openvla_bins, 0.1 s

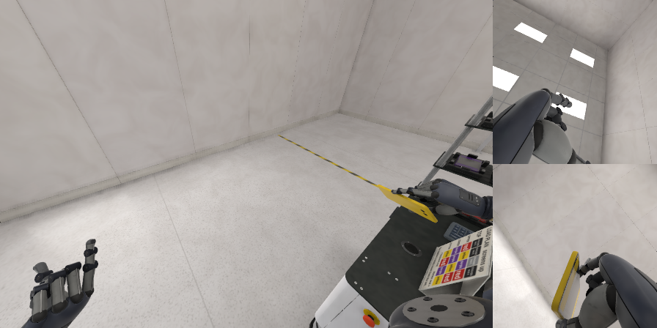R 492 115 506, -38 28 88, -72 -69 -9, 47, tips 15 6 125, 15 91 125, 7 45 63, -10 43 56, -22 42 51. L -351 181 319, -39 -87 30, -90 42 7, 72, tips 15 12 123, 15 -106 123, 6 -44 74, -10 -41 66, -22 -39 59. Base. Head -20 34. Camera 680, 0 -82 -57

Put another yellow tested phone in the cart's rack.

128 128 128 128 128 128 85 128 128 128 128 128 128 128 128 128 128 128 128 128 128 128 128 128 128 128 128 128 190 128 128 128 128 128 128 128 128 128 128 128 128 128 128 128 132 128 128 128 128
